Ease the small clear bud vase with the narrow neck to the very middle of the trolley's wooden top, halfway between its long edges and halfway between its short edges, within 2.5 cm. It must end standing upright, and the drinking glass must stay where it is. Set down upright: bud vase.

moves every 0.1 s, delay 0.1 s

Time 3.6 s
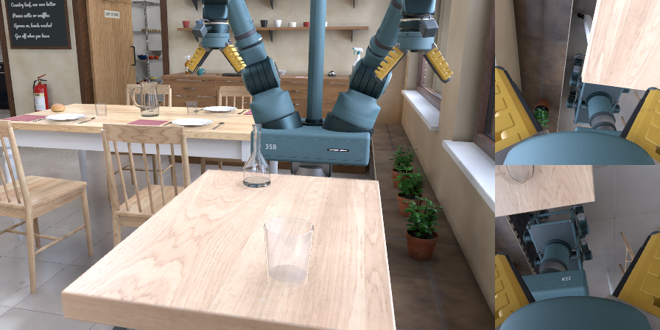C515 R478520545500600500403500523087e476446625 L581521486500600500403500523087e606459565

hold
R504503498498500500500
R509507495494499501500
R516511491489498502500
R523515488486497503500
R526518486485497503500
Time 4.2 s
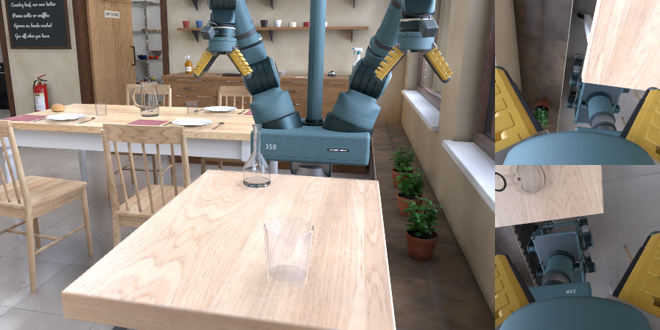C515 R484525541498599486402501521087e477446626 L581521486500600500403500523087e606459565

R528521485484497503500
R528522486484497503500
R528522486483497503500
R525521486484497503500
R521521486485497503500
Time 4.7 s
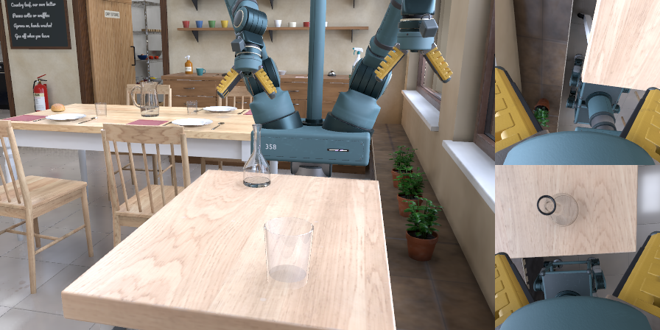C515 R498536534494591459401501515087e480445623 L581521486500600500403500523087e606459565

R515518488487497503500
R508513491490498502500
R504508495494499500500
R501503498
R499501500499500500500
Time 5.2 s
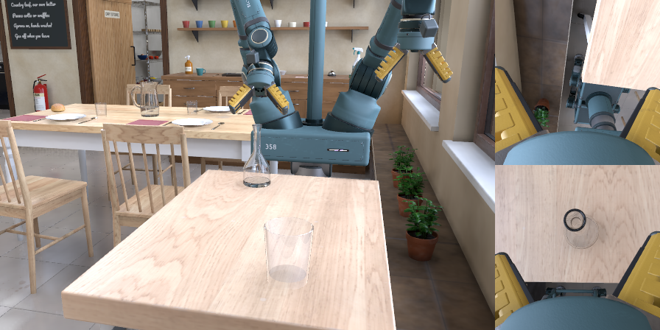C515 R504543529494582443401501511087e486446615 L581521486500600500403500523087e606459565

hold
R500500500
R500500499500500500460
R500503497500500500460
R499509494500500500460
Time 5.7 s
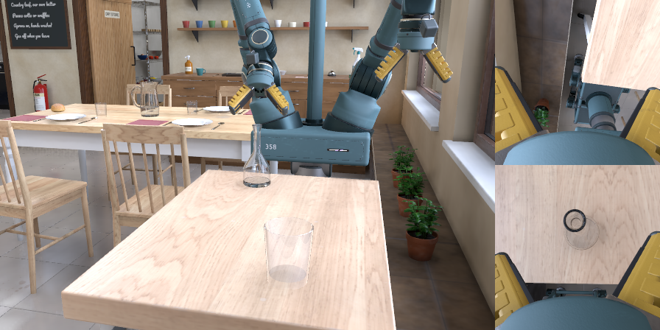C515 R504544529494582443401500511086e486446615 L581521486500600500403500523087e606459565

R499515490
R499519487500500500474
R498518487
R499516489
R499512492
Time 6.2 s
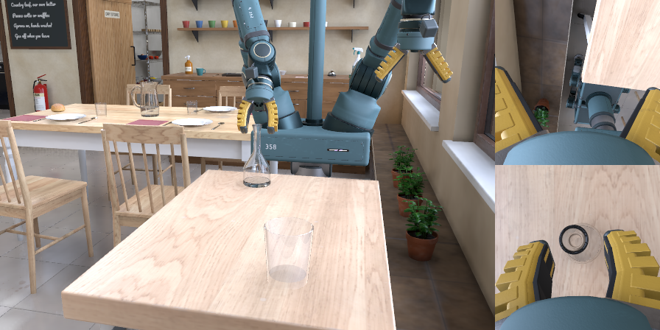C515 R503552523494582443401500511047e488449606 L581521486500600500403500523087e606459566

R499507495
R500504498
hold
R500500500
R500500500500500500460
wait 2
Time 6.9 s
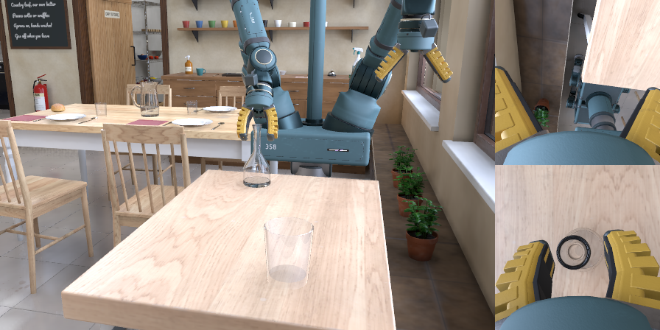C515 R503555521494582443401500511047e488451601 L581521486500600500403500523087e606459565

hold
hold
hold
hold
hold
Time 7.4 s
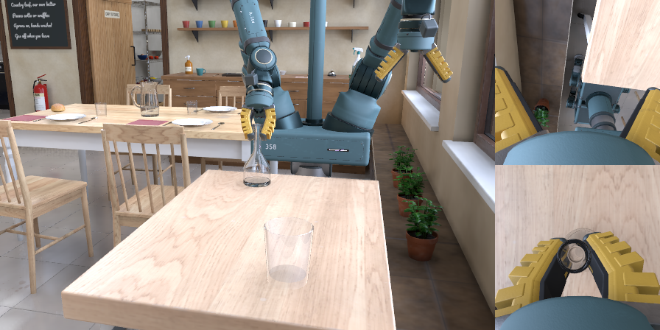C515 R503555521494582443401500511012e488451602 L581521486500600500403500523087e606459565

R500494499500500500497
R500486497
R500478491
R500475484
R501478469
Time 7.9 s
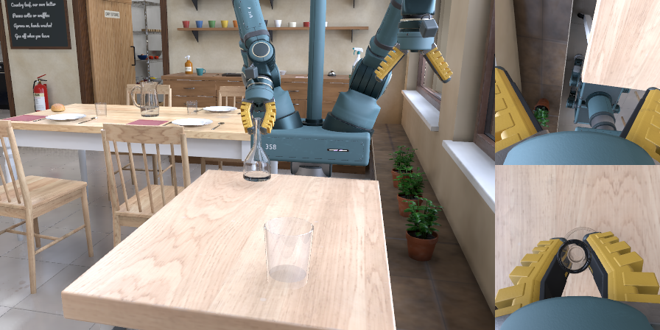C515 R503550520494582443401501511012e489450604 L581521486500600500403500523087e606459565

R502482455
R502490449
R502494447
R502498449
R502500447
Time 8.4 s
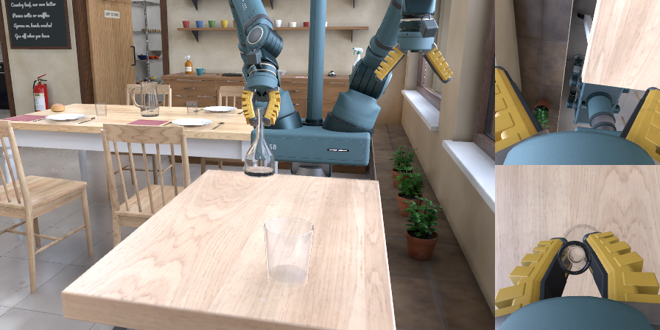C515 R505542493494582443401501511012e488460589 L581521486500600500403500523087e606459566

R502503448
R502506449
R501509458
R501511466499500501500
R501512478
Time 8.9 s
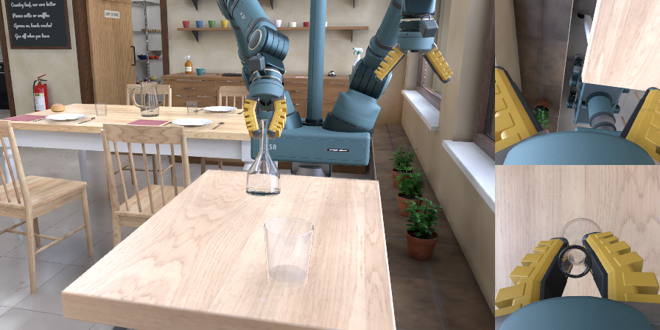C515 R506544469494582444401501511011e489475574 L581521486500600500403500523087e606459566

R501511488
R500506495
hold
hold
R500505500503500500500
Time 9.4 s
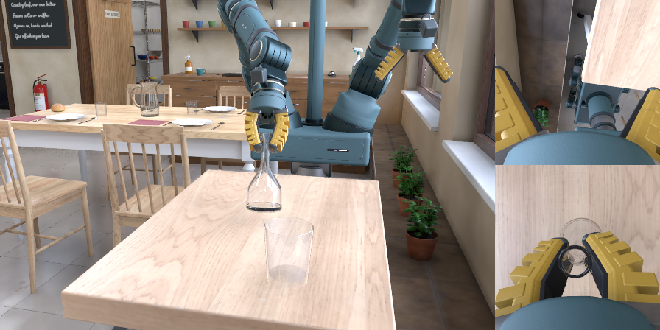C515 R506549463493582443401500511011e491482568 L581521486500600500403500523087e606459565

R500510500506500499500
R500512500508500499500
R500511501509500499500
R501508501508500499500
R500505500505500499500
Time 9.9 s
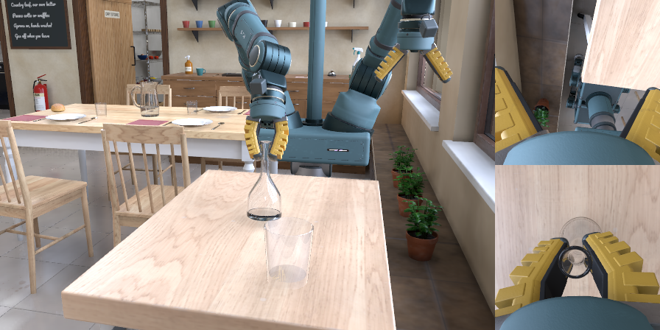C515 R506554463495588453401500511011e491488565 L581521486500600500403500523087e606459565

R500502500503500499500
hold
hold
R500501500500500500532
hold
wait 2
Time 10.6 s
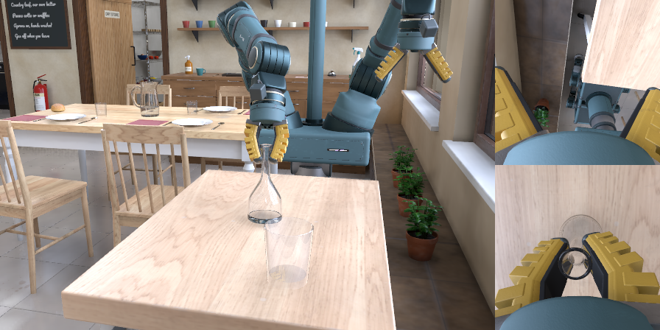C515 R506555463496591458401500511011e492490564 L581521486500600500403500523087e606459565

hold
hold
R500498501500500500540
R500492503500500500540
R501483507500500500528
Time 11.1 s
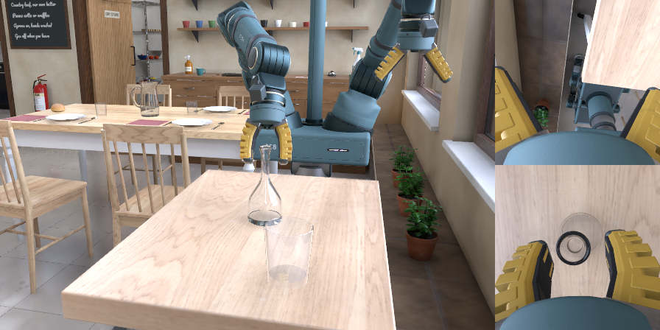C515 R506554463496591458401500511071e491489564 L581521486500600500403500523087e606459565

R502473512
R502465516
R502459519e493473519
R503459519
R502465516
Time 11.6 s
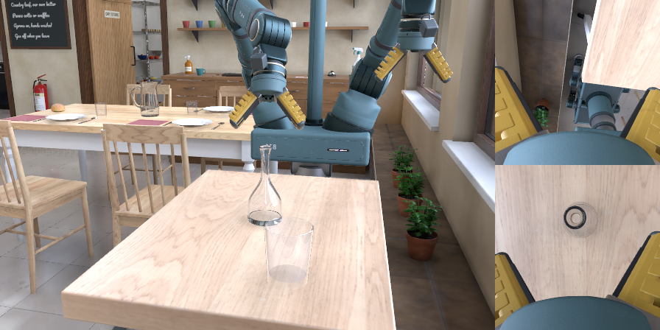C515 R507539470496591458401500511087e489479571 L581521486500600500403500523087e606460565

R502474512
R501488506
hold
hold
hold
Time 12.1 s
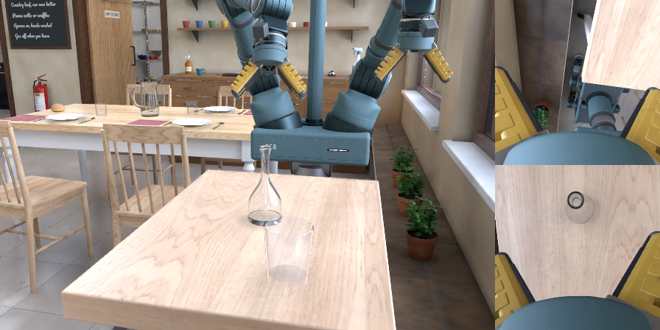C515 R508528475496591458401500511087e488472577 L581521486500600500403500523087e606460565

hold
hold
hold
hold
hold
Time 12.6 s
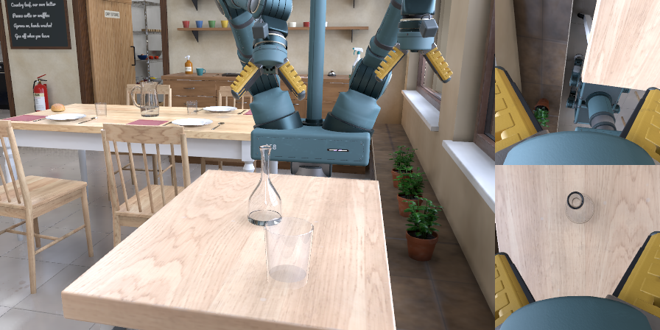C515 R508528475496591458401500511087e488472577 L581521486500600500403500523087e606460565

hold
hold
hold
hold
hold
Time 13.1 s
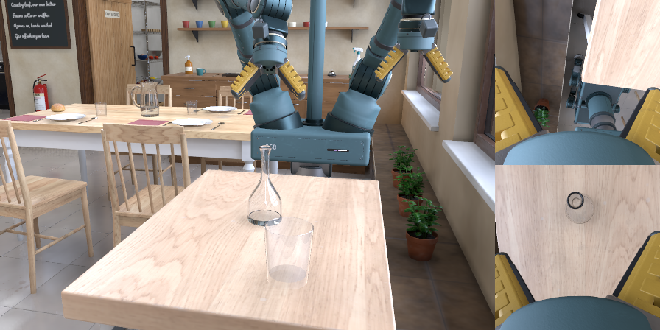C515 R508528475496591458401500511087e488472577 L581521486500600500403500523087e606460565

done
